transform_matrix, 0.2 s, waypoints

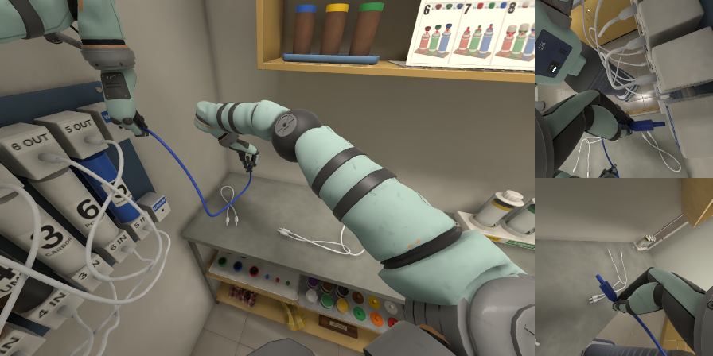R 566 -186 1166, -4 2 -100, -37 -93 0, 0, tips 13 35 105, 14 45 106, 6 38 52. L 526 60 1361, 59 -8 -81, 80 -11 59, 0, tips 7 -34 104, 17 -42 106, 4 -42 106. Base. Head -24 36. Camera 89 -36 1509, 72 -33 -61, -41 -91 1
right matrix: 0.929 -0.367 -0.041 0.566 -0.367 -0.930 0.015 -0.186 -0.044 0.001 -0.999 1.166; gripper: 0.000; thumb: 0.013 0.035 0.105; index: 0.014 0.045 0.106; middle: 0.006 0.038 0.052
left matrix: 0.136 0.798 0.587 0.526 0.991 -0.108 -0.083 0.060 -0.003 0.592 -0.806 1.361; gripper: 0.000; thumb: 0.007 -0.034 0.104; index: 0.017 -0.042 0.106; middle: 0.004 -0.042 0.106
base: 0.000 0.000 0.000
head: -0.419 0.627

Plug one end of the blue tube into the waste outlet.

right matrix: 0.930 -0.367 -0.039 0.567 -0.366 -0.930 0.016 -0.186 -0.042 0.000 -0.999 1.166; thumb: 0.014 0.049 0.100; index: 0.017 0.029 0.100
left matrix: 0.136 0.799 0.586 0.526 0.991 -0.107 -0.083 0.060 -0.004 0.592 -0.806 1.359; thumb: 0.014 -0.052 0.097; index: 0.016 -0.026 0.099; middle: 0.004 -0.035 0.102
